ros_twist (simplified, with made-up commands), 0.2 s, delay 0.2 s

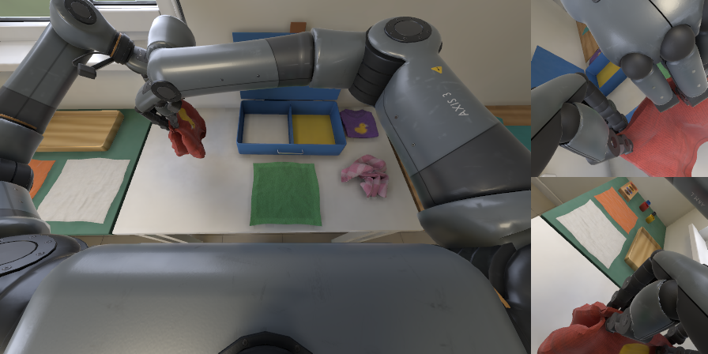R 467 267 256, 14 0 -99, -1 100 0, 3, tips 15 33 125, 24 52 125, 6 52 125, -13 50 122. L 568 272 257, 14 0 -99, -2 100 0, 2, tips 16 -35 125, 24 -53 126, 6 -54 125, -13 -47 121. Base. Head 0 63. Camera 113 0 626, 45 0 -89, 0 -100 0

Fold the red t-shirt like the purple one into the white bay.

right_twist: {linear: {x: 0.110, y: -0.105, z: 0.010}, angular: {x: -0.04, y: -0.09, z: 0.00}}
right_gripper: {position: 0.000}
right_thumb: {thumb_x: 0.000, thumb_y: 0.000, thumb_z: 0.000}
right_index: {index_x: 0.000, index_y: 0.000, index_z: 0.000}
right_middle: {middle_x: 0.000, middle_y: 0.000, middle_z: 0.000}
right_ring: {ring_x: 0.000, ring_y: 0.000, ring_z: 0.000}
left_twist: {linear: {x: 0.113, y: -0.106, z: 0.009}, angular: {x: -0.05, y: -0.06, z: 0.01}}
left_gripper: {position: 0.000}
left_thumb: {thumb_x: 0.000, thumb_y: 0.000, thumb_z: 0.000}
left_index: {index_x: 0.000, index_y: 0.000, index_z: 0.000}
left_middle: {middle_x: 0.000, middle_y: 0.000, middle_z: 0.000}
left_ring: {ring_x: 0.000, ring_y: 0.000, ring_z: 0.000}
cmd_vel: {linear: {x: 0.000, y: 0.000}, angular: {z: 0.00}}
head: {pan: 0.00, tilt: 0.00}
